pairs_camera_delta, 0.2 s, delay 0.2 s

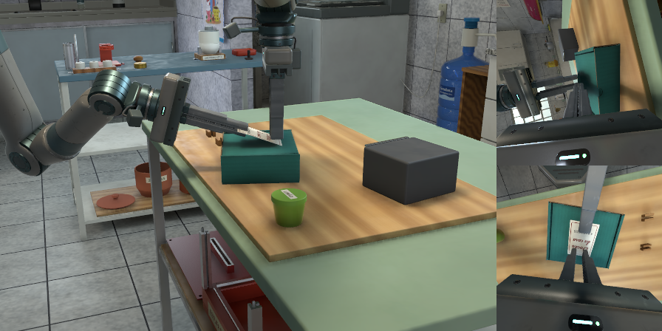R 55 -67 1093, 1 95 31, -2 -31 95, 16. L -14 -72 1092, 96 25 10, -27 91 30, 0. Base. Camera 377, -2 -95 -32

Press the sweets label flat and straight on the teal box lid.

R: position x=-1 y=+13 z=+5 rotation rx=+0.2 ry=+0.0 rz=-0.1 | L: position x=+0 y=+0 z=+0 grip=-1 | base forward=+0 left=+0 turn_left=+0.0
